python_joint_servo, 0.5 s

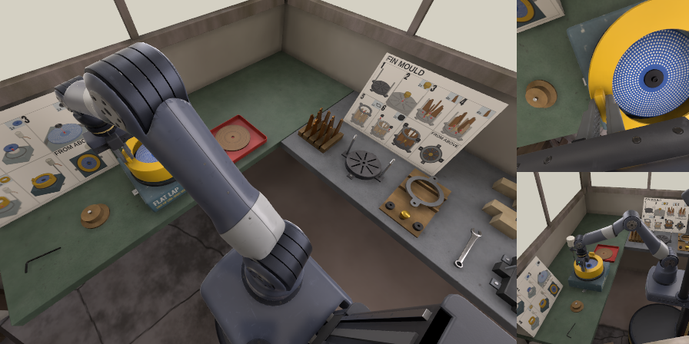R joints -14 46 63 0 71 14, 593 135 170, 0 1 -100, 0 -100 -1, 11. Torso joints 499. Base. Camera -4 107 714, 43 -37 -82, -65 -76 0
arm.servo_j([-0.245, 0.795, 1.104, 0.007, 1.235, 0.240])
arm.gripper.move(0.011)
torso.move(0.499)
base.move(0.000, 0.000, 0.000)

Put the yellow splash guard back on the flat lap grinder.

arm.servo_j([-0.245, 0.804, 1.115, 0.002, 1.216, 0.241])
arm.gripper.move(0.000)
